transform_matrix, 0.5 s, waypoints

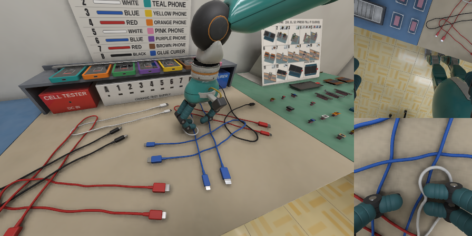R 375 -239 10, 0 0 -100, 17 99 0, 22, tips 0 -20 130, 12 19 130, -12 19 131. L 346 331 490, 0 0 -100, 0 -100 0, 126, tips 0 75 145, 12 -74 147, -12 -74 147. Base. Head -32 39. Camera 181 -46 253, 66 -41 -63, -53 -85 0
right matrix: -0.985 0.172 0.002 0.375 0.172 0.985 0.001 -0.239 -0.002 0.001 -1.000 0.010; gripper: 0.022; thumb: 0.000 -0.020 0.130; index: 0.012 0.019 0.130; middle: -0.012 0.019 0.131
left matrix: 1.000 0.000 0.000 0.346 0.000 -1.000 0.002 0.331 0.000 -0.002 -1.000 0.490; gripper: 0.126; thumb: 0.000 0.075 0.145; index: 0.012 -0.074 0.147; middle: -0.012 -0.074 0.147
base: 0.000 0.000 0.000
head: -0.560 0.682

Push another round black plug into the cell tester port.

right matrix: -0.981 0.193 0.003 0.375 0.193 0.981 0.001 -0.241 -0.003 0.001 -1.000 0.046; thumb: 0.000 -0.020 0.129; index: 0.012 0.020 0.131; middle: -0.012 0.020 0.131
left matrix: 1.000 0.000 0.000 0.346 0.000 -1.000 0.001 0.331 0.000 -0.001 -1.000 0.491
